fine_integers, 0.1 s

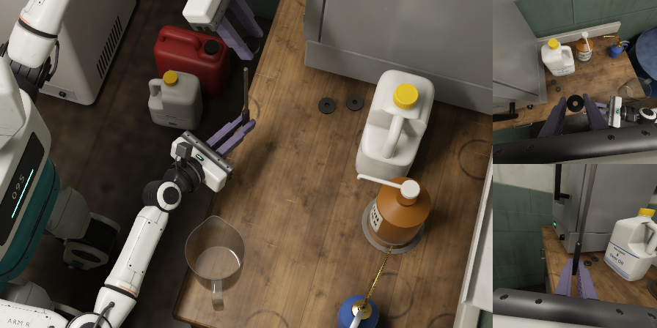R 483 321 130, 39 88 -26, 92 -40 0, 11. L 483 355 405, 46 -4 -89, -7 -100 0, 39. Camera 716 -372 1702, -12 36 -93, 95 30 -1
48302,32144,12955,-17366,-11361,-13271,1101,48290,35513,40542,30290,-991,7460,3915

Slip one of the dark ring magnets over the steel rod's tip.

48318,32134,12978,-17364,-11354,-13269,65,48574,33137,41155,30205,-1383,7556,0
